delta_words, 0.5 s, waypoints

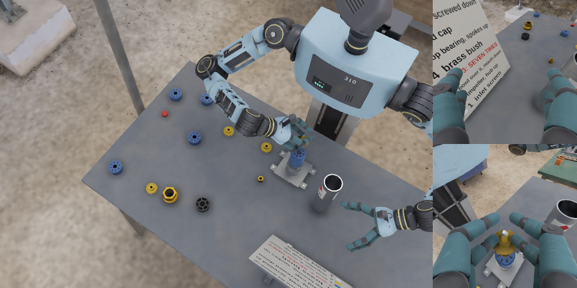R 254 1204 635, 86 50 3, 3 0 -100, 11, tips 19 -13 130, 19 14 130, -19 16 131, -19 -17 131. L 368 1255 351, -87 50 2, 2 0 100, 112, tips 19 66 131, 19 -66 131, -19 -66 131, -19 66 131. Base. Camera 1477, -3 89 45, 100 3 0

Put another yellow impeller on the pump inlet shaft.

R down 74 tipaway 0t500499500i500500500m500497499r500502500 L right 0 B500500500
